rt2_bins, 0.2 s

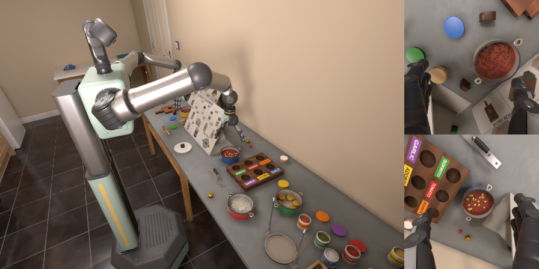R 599 -98 987, -1 0 -100, -75 66 0, 126, tips 0 -75 145, 23 74 147, 0 74 147, -23 74 147. L 456 598 922, 0 0 -100, 67 74 0, 126, tips 0 76 145, 23 -74 147, 0 -74 147, -23 -74 147. Base. Camera 226 -1031 1665, 19 82 -55, 96 -27 -7

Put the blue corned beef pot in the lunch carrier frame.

0 130 130 115 128 128 132 0 128 128 128 128 128 128 128 128 128 128 128 128 139 136 116 128 128 128 0 128 128 128 128 128 128 128 128 128 128 128 128 128 128 128
